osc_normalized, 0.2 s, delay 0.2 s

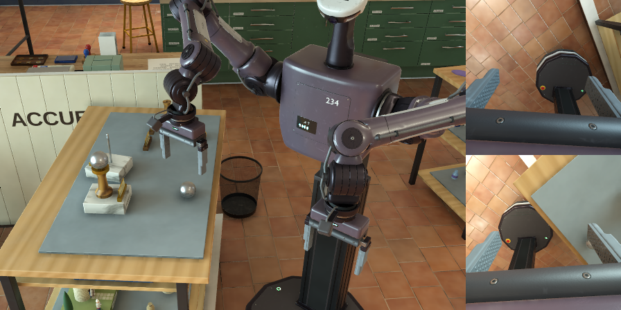R 464 -206 330, 0 0 -100, 0 -100 0, 110. L 480 231 269, 0 0 -100, 0 -100 0, 110. Base. Camera 1243 510 1031, -68 -49 -54, -59 80 2

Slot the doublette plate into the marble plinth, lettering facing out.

[-0.092, -0.126, 0.048, -0.001, 0.003, -0.069, -0.82, 0.002, 0.003, -0.001, 0.000, 0.000, 0.000, -1.00, 0.000, 0.000, 0.000]
